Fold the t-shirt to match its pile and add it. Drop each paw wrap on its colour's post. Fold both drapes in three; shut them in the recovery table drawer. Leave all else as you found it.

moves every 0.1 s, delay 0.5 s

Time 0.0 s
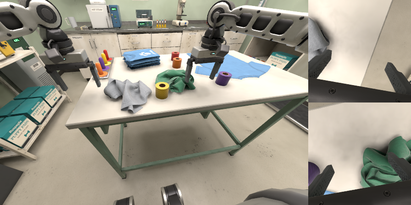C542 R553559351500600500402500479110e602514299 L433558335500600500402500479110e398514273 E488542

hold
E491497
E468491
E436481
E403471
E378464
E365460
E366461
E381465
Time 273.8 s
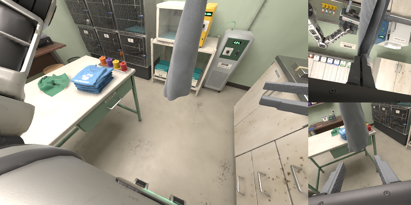C549 R569544296429531563567500575060e617490200 L526478331581541457547500588002e440504321 E520549

hold
hold
hold
hold
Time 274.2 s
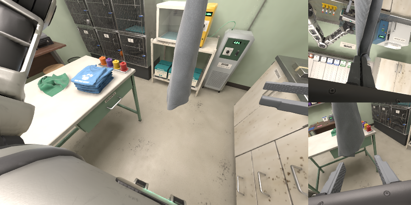C549 R569544296429531563567500575060e617490200 L526478331581541457547500588002e440504321 E520549

hold
hold
hold
hold
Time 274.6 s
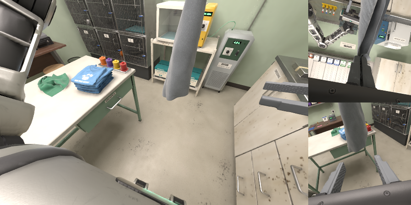C549 R569544296429531563567500575060e617490200 L526478331581541457547500588002e440504321 E520549

hold
hold
hold
hold
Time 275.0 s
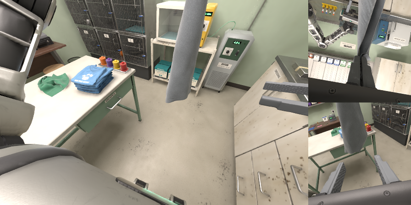C549 R569544296429531563567500575060e617490200 L526478331581541457547500588002e440504321 E520549

hold
hold
hold
hold
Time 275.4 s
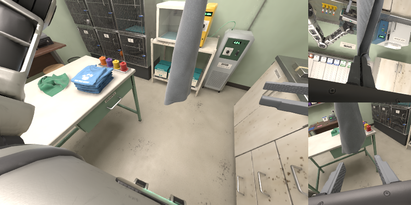C549 R569544296429531563567500575060e617490200 L526478331581541457547500588002e440504321 E520549

hold
hold
hold
hold
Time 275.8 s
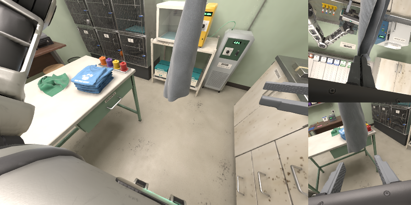C549 R569544296429531563567500575060e617490200 L526478331581541457547500588002e440504321 E520549

E500498
E500482
E500453
E500418
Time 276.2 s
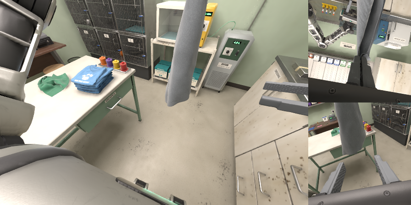C549 R569544296429531563567500575060e617490200 L526478331581541457547500588002e440504321 E520549

E500391
E500379
E500385
E500408
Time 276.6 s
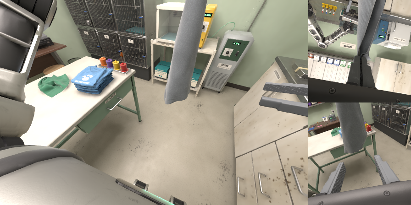C548 R569545296429531563567500575060e617491200 L526479331581541457547500588002e440504321 E520548

E500443
hold
hold
hold
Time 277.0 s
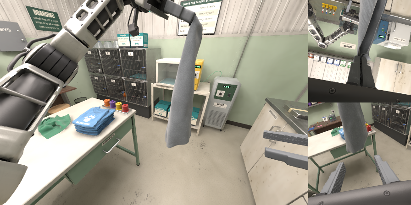C524 R569553293429531563566500575060e617499197 L526487328581541458546500589002e439513318 E520524

hold
hold
hold
hold
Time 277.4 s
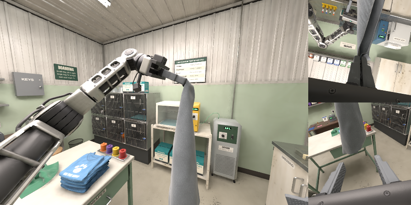C506 R569561294428531562566500576060e617507198 L525494328581541459545500589002e439520317 E520506

B500500502
B500500507
B500500513
B500500521
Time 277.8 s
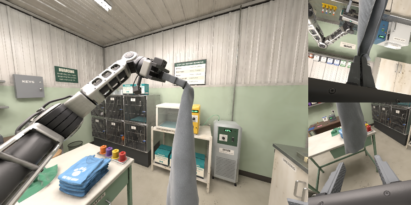C506 R569561294428531562565500576060e617507198 L525495328581541459545500589002e439521317 E520506

L499500500 B500500528
B500500535
R499500501 B500500541
B500500548
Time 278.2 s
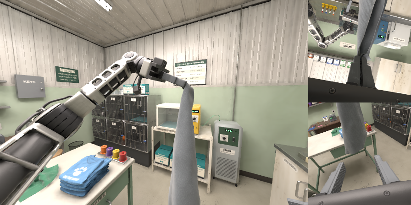C506 R569561294428531562565500576060e617507198 L525495328581541459545500589002e438521317 E520506

B500500553
L499500501 B500500559
B500500564
B500500568
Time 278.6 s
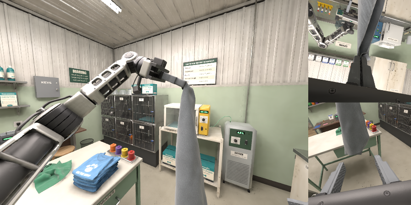C506 R569561294428531562565500576060e617507198 L525495328581541459545500589002e438521317 E520506

B500500572
B500500575
B500500578
R499500500 B500500581
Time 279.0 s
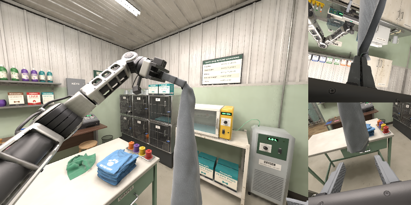C506 R568561294428531562565500576060e617507199 L525495328581541458546500589002e438521317 E520506

L499500499500499500500 B500500583
B500500583
B500500583
B500500583
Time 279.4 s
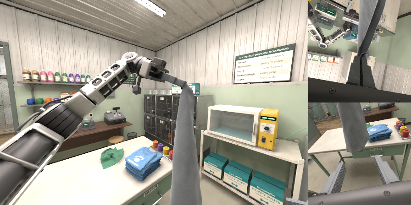C506 R568561294428531562565500576060e617507199 L525495329581541458546500589002e438521317 E520506

B500500583
B500500581
B500500579
B500500576
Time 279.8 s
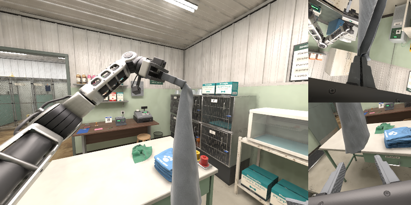C506 R568561294428531562565500576060e617507199 L525495328582541459545500589002e438521317 E520506

B500500573
B500500569
B500500564
L501500500 B500500559
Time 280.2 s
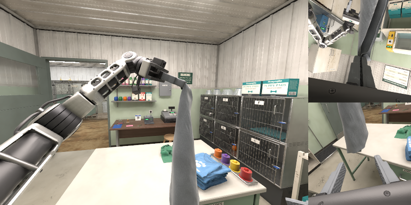C506 R568561294428531562565500576060e618507199 L525495328582540459545500589002e438521317 E520506

B500500554
R501500499 B500500549
B500500543
B500500536
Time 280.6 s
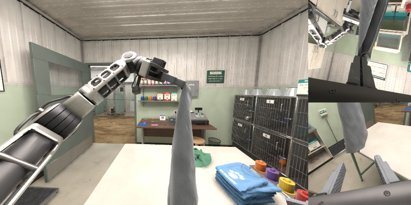C506 R568561294428531562565500576060e617507199 L525495328582540459545500589002e438521317 E520506

B500500529
L501499500 B500500522
R501500500 L501499500500501500500 B500500515
L501500499 B500500508
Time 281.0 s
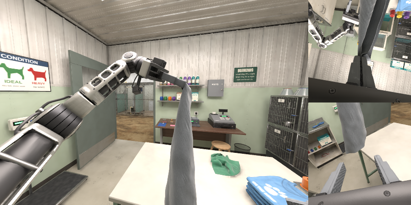C506 R568561294428531562565500576060e617507198 L525495328582541459545500589002e438521317 E520506

B503500502
L501500500 B512500500
B525500500
R501501502 B537500500
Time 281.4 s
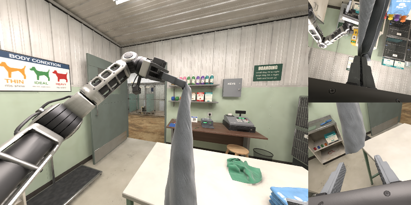C506 R568561294428531562565500576060e617507198 L525495328582540459545500589002e438521317 E520506

B548500500
B556500500
B561500500
B563500500
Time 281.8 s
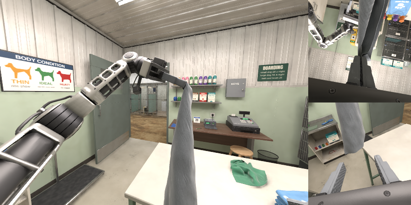C505 R569561294428531562566500576060e618507199 L525494328581541458546500589002e439521318 E520506

B562500500
B558500500
B552500500
B544500500
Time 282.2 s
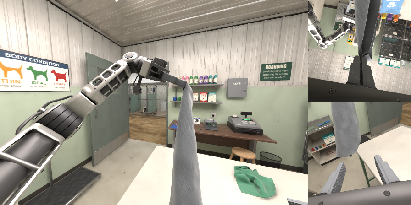C505 R569561294428531562566500576060e617507199 L525495328581541458546500589002e439521318 E520506

B533500500
B521500500
hold
hold
